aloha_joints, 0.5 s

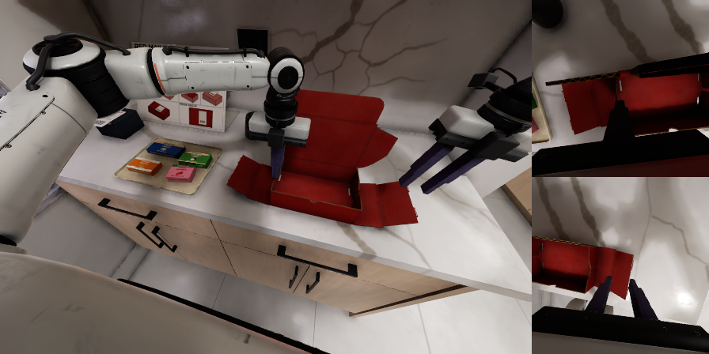R joints 105 49 -96 92 106 -90 42, 492 -238 1035, 0 15 -99, 1 -99 -15, 40. L joints 100 24 -97 88 99 -88 65, 488 89 983, 1 0 -100, 2 -100 0, 0. Torso joints 379. Base. Head 16 48. Camera 145 22 1347, 65 19 -74, 28 -96 0
[1.742, 0.417, -1.688, 1.542, 1.724, -1.529, 1.136, 0.00, 1.838, 0.862, -1.674, 1.606, 1.855, -1.564, 0.735, 0.31, 0.379, 0.000, 0.000, 0.000, 0.280, 0.834]

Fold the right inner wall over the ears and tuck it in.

[1.729, 0.418, -1.696, 1.544, 1.720, -1.519, 1.133, 0.00, 1.746, 1.005, -1.675, 1.574, 1.824, -1.514, 0.561, 0.39, 0.378, 0.000, 0.000, 0.000, 0.280, 0.834]
